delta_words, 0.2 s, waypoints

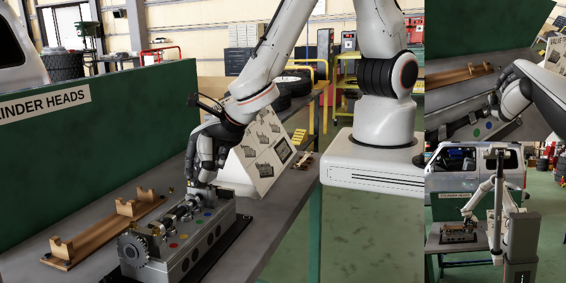R -73 359 823, -35 93 -14, -29 4 96, 8, tips 24 45 155, 25 88 156, 9 62 103, -14 58 89, -30 56 83. Base. Camera 476, -2 29 96, 100 6 0

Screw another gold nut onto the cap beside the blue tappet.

R up 1 tipaway 3 tipright 6 close 1t500501500i499500500m500501502r500500503l500500502 B500500500
